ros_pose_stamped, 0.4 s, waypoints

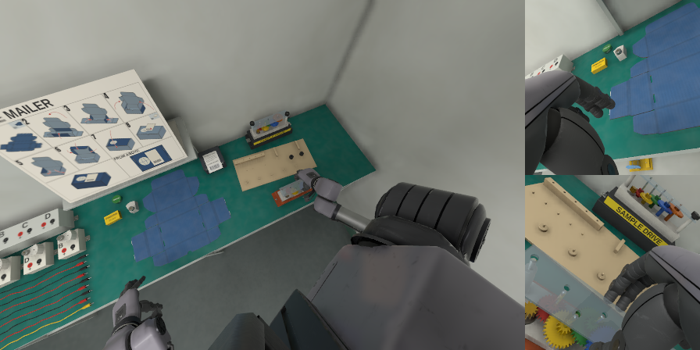R 240 -373 905, 0 1 -100, 92 -39 0, 43, tips 15 17 125, 23 75 125, 5 75 125, -12 43 56, -28 40 50. L 381 347 1005, 0 0 -100, -100 0 0, 96, tips 15 12 123, 26 -105 124, 5 -106 125, -16 -106 122, -40 -102 103. Base. Camera 197 -42 1729, 24 -27 -93, -74 -67 0
right_pose: {position: {x: 0.2400, y: -0.3726, z: 0.9050}, orientation: {x: -0.833, y: -0.554, z: -0.005, w: 0.005}}
right_gripper: {position: 0.0429}
right_thumb: {thumb_x: 0.0152, thumb_y: 0.0172, thumb_z: 0.1247}
right_index: {index_x: 0.0230, index_y: 0.0751, index_z: 0.1252}
right_middle: {middle_x: 0.0050, middle_y: 0.0751, middle_z: 0.1254}
right_ring: {ring_x: -0.0118, ring_y: 0.0432, ring_z: 0.0557}
right_little: {little_x: -0.0278, little_y: 0.0403, little_z: 0.0504}
left_pose: {position: {x: 0.3809, y: 0.3475, z: 1.0052}, orientation: {x: -0.707, y: 0.707, z: 0.000, w: 0.000}}
left_gripper: {position: 0.0960}
left_thumb: {thumb_x: 0.0150, thumb_y: 0.0120, thumb_z: 0.1231}
left_index: {index_x: 0.0259, index_y: -0.1054, index_z: 0.1244}
left_middle: {middle_x: 0.0050, middle_y: -0.1062, middle_z: 0.1253}
left_ring: {ring_x: -0.0161, ring_y: -0.1063, ring_z: 0.1217}
left_little: {little_x: -0.0397, little_y: -0.1020, little_z: 0.1032}
base: {forward: 0.0000, left: 0.0000, turn_left: 0.000}

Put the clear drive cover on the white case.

right_pose: {position: {x: 0.2400, y: -0.3726, z: 0.9012}, orientation: {x: -0.833, y: -0.554, z: -0.005, w: 0.005}}
right_gripper: {position: 0.0282}
right_thumb: {thumb_x: 0.0162, thumb_y: 0.0362, thumb_z: 0.1207}
right_index: {index_x: 0.0221, index_y: 0.0658, index_z: 0.1237}
right_middle: {middle_x: 0.0050, middle_y: 0.0657, middle_z: 0.1226}
right_ring: {ring_x: -0.0117, ring_y: 0.0433, ring_z: 0.0557}
right_little: {little_x: -0.0276, little_y: 0.0404, little_z: 0.0503}
left_pose: {position: {x: 0.3810, y: 0.3475, z: 1.0053}, orientation: {x: -0.707, y: 0.707, z: 0.000, w: 0.000}}
